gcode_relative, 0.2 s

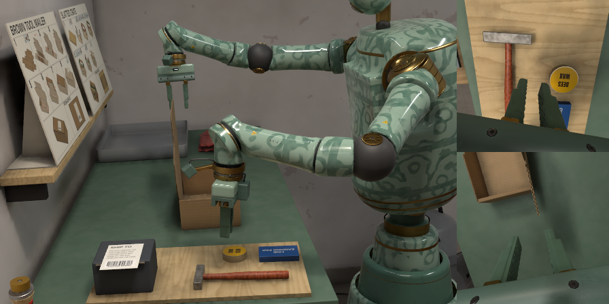R 629 -252 261, -2 21 -98, 100 1 -2, 34. L 527 364 107, 9 -1 -100, -27 -96 -1, 17. Base. Camera 570 1603 641, -4 -96 -28, -100 6 -5

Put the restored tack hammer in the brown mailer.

T2 G91 G1 X-11.4 Y18.9 Z-7.5 A0.1 B0.1 C3.7 S32.0
